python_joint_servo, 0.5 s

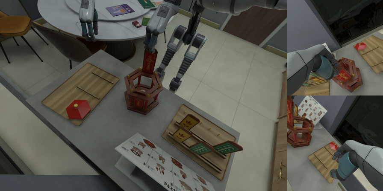R joints 121 87 -106 128 75 -51 21, 565 -360 252, 0 0 -100, 91 41 0, 38, tips 22 29 153, 34 87 155, 9 88 155. L joints 129 31 -100 135 65 -94 115, 536 -4 338, 4 0 -100, -98 -19 -3, 0, tips 22 -47 153, 34 -68 154, 11 -65 153. Torso joints 499. Base. Camera 970 216 704, -48 -24 -85, -57 81 9
right.servo_j([2.113, 1.519, -1.844, 2.230, 1.306, -0.884, 0.373])
right.gripper.move(0.038)
right.move_thumb(0.022, 0.029, 0.153)
right.move_index(0.034, 0.087, 0.155)
right.move_middle(0.009, 0.088, 0.155)
left.servo_j([2.249, 0.543, -1.752, 2.352, 1.134, -1.642, 2.002])
left.gripper.move(0.000)
left.move_thumb(0.022, -0.047, 0.153)
left.move_index(0.034, -0.068, 0.154)
left.move_middle(0.011, -0.065, 0.153)
torso.move(0.499)
base.move(0.000, 0.000, 0.000)

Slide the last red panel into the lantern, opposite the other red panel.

right.servo_j([2.118, 1.520, -1.840, 2.232, 1.309, -0.888, 0.372])
right.move_index(0.033, 0.086, 0.154)
left.servo_j([2.243, 0.538, -1.782, 2.356, 1.106, -1.629, 2.021])
left.move_thumb(0.023, -0.071, 0.143)
left.move_index(0.032, -0.061, 0.151)
left.move_middle(0.007, -0.050, 0.144)
torso.move(0.498)
